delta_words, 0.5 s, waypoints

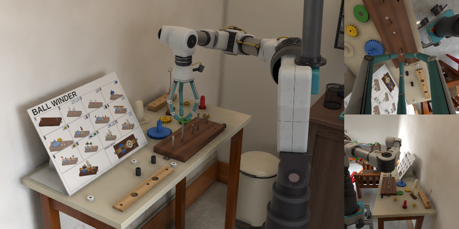R 44 736 1548, 0 100 0, 10 0 -99, 25, tips 0 -19 200, 16 10 199, -16 9 200. Base. Camera 869, 0 43 90, 100 -1 0

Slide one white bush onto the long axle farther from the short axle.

R left 108 down 12 near 123 ccw 5 open 8t500496500i504502500m497502500 B500500500
